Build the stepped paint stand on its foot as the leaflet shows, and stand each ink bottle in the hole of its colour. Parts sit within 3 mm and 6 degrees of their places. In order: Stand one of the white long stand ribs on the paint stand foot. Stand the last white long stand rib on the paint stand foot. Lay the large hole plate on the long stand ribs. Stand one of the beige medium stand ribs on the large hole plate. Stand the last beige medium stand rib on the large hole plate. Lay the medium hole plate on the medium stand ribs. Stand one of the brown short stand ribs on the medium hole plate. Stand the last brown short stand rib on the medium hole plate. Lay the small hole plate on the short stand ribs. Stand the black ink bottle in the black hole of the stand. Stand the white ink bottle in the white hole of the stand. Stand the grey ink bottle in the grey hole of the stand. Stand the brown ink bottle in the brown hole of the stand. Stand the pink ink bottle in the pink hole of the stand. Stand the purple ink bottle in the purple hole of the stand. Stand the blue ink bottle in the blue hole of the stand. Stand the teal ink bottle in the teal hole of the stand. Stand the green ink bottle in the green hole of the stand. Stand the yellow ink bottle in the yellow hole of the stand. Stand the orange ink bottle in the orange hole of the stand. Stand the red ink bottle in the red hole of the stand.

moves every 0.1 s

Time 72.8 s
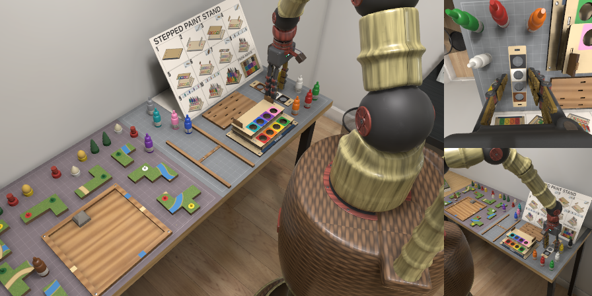C546 R550724539500600500433500426052e562573472

R500510498500500499483
R500509498
R501503499
hold
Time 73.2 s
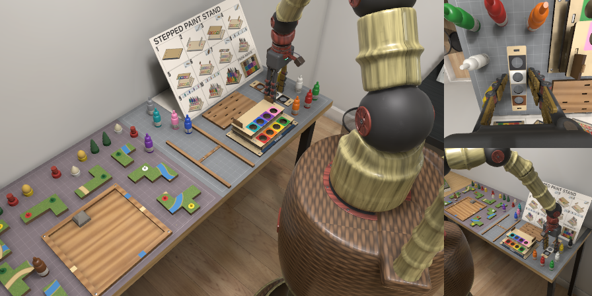C546 R550727538501600500433500426052e562576474

R501499498500500500500
hold
hold
hold
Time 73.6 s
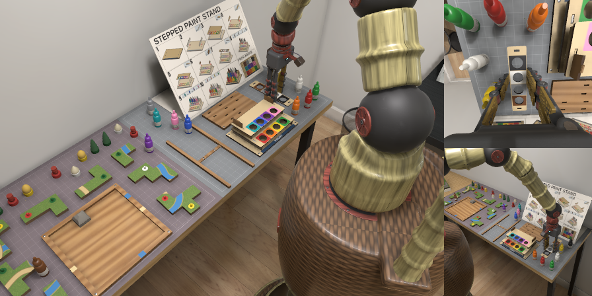C546 R550727538500600500433500426042e562576474

hold
R501488499500498500500
R500476497500495500500
R495461491500490500500
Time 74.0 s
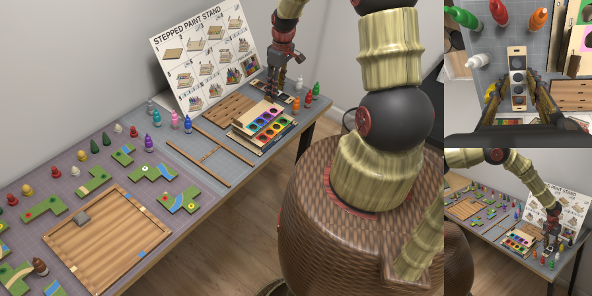C546 R550723538500600500436500423041e562572472

R491456481500483500500
R488461477500474500500
R488474475499466500500
R486484473499463500500
